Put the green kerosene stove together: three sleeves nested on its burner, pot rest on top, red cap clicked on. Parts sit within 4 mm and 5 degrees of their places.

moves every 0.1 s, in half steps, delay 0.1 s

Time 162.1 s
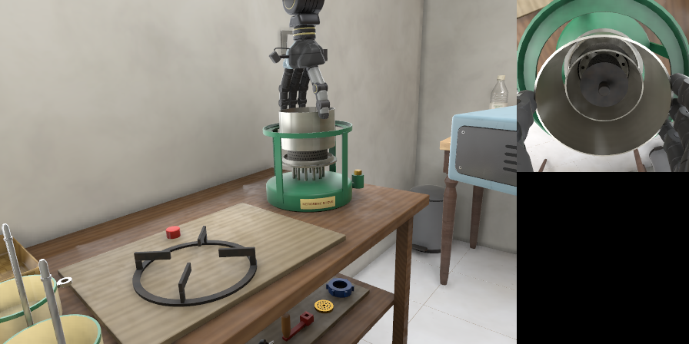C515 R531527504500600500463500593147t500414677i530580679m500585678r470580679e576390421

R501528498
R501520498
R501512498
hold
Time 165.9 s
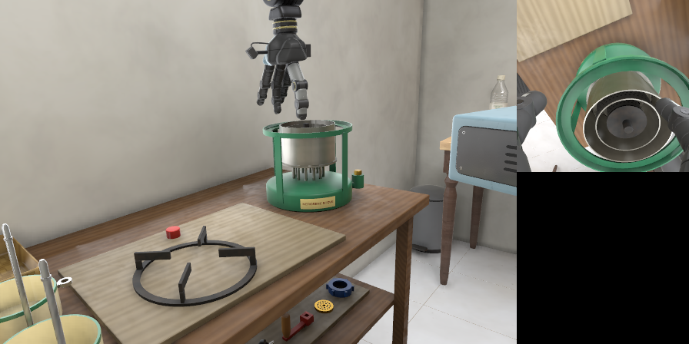C515 R516522485500600500469500595124t500424676i530625657m500571678r470624657e571385408

R430520413500512500500t500507500m500489500
R431528414500512500500t500507500m500489500
R430534416500512500500t500508500m500495500
R432536417499512502500t500509500m500496500
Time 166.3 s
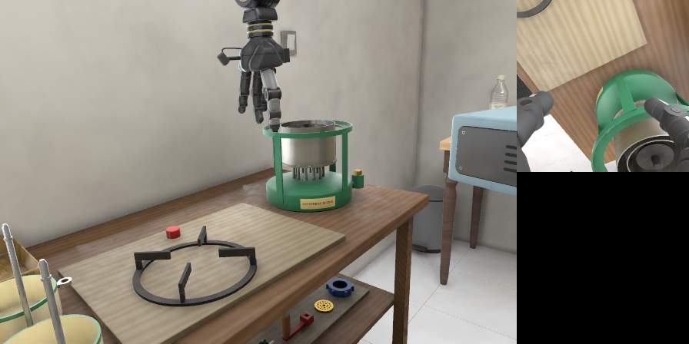C515 R501526467500600501477499597102t500432676i530625657m500557678r470624657e564385401

R433540418499512502500t500509500
R435542419500512500500t500502500m500499500
R436546417500512500500t500501500i500499501m500493500r500498501
R435548419500512500500t500499500i500499500m500499500r500500499
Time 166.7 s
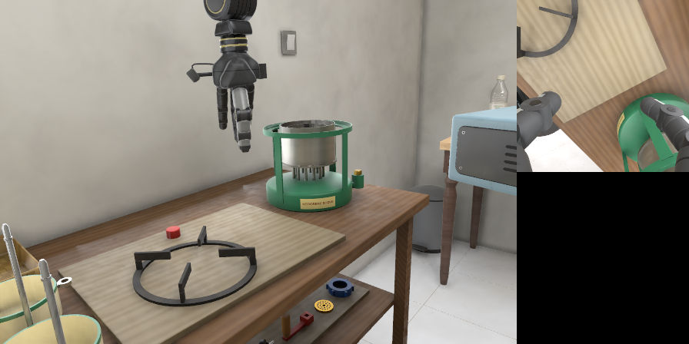C515 R487534450500600500486500599091t500440676i530625657m500554678r470624657e555389395

R437552423499512502500t500503500r500501499
R437556423499512502500t500505500i500501499
R440562425499510502500t500501500m500501500
R445566429500510500500t500504500i500503497m500493500r500498502
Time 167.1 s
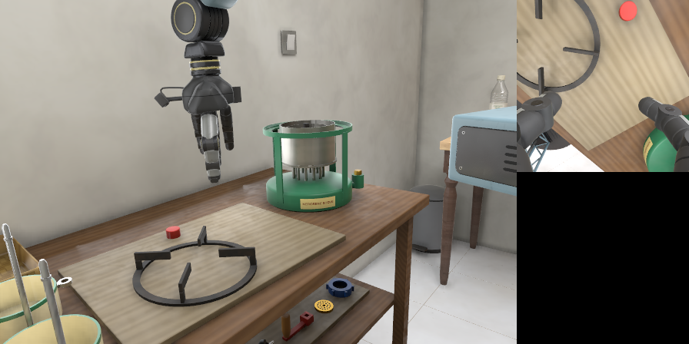C515 R473545433500600500494500600088t500441676i530620661m500553678r470625656e544395389

R454574440502508501500t500500499i500503497m500501500r500500501
R462578453500506503500m500501500
R478570472499504502500t500502500i500505496m500503500
R491552489499504502500t500502500
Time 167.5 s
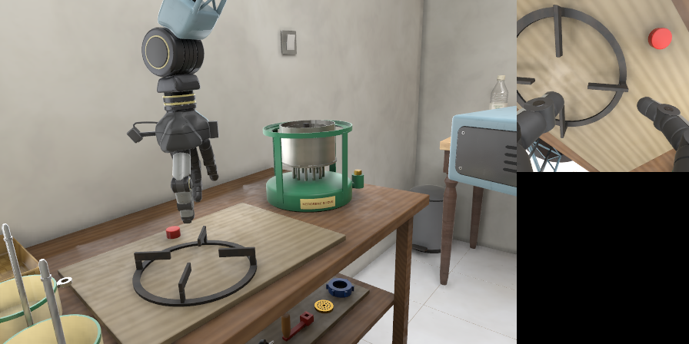C515 R463560420500600500500500600085t500443676i530620661m500551678r470625657e532405384

R498526496m500501500r500501499
R501508498
hold
hold
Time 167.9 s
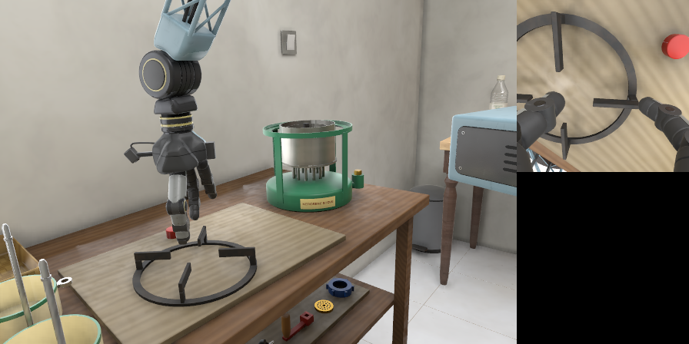C515 R462567418500600500502500600085t500444676i530625657m500552678r470623658e528409384

R511500513
R521502525500502500500
R523508529
R518514523
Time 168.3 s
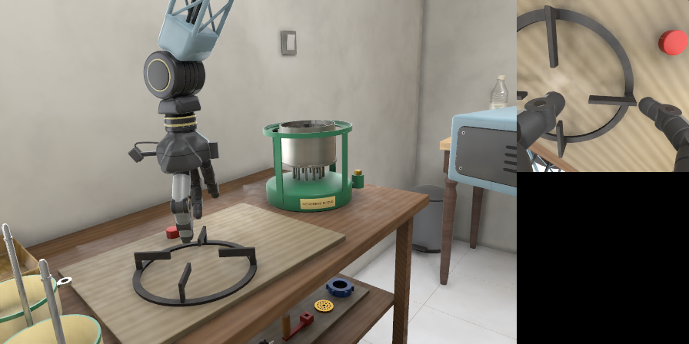C515 R464567421500600500502500600085t500444676i530625657m500552678r470623658e529409386

R509526511
R504536505t500502500m500498500
R502536501t500505500m500495500
R500526500t500509500m500491500
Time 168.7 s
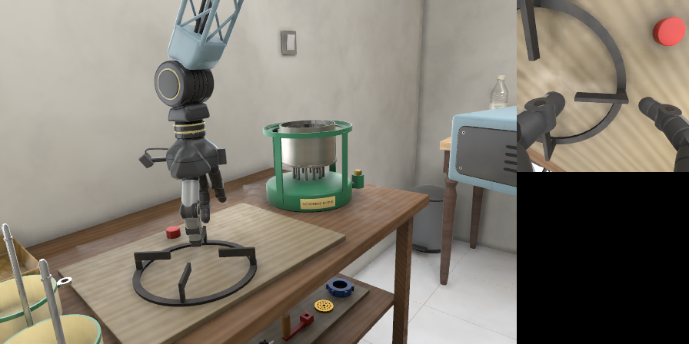C515 R466572424500600500503500600084t500444676i530625657m500552678r470623658e528411389

R503514500t500511500m500489500
Rt500512500m500490500
Rt500504500i500499501m500494499r500501499
Rt500513497i500496504m500479495r500498501
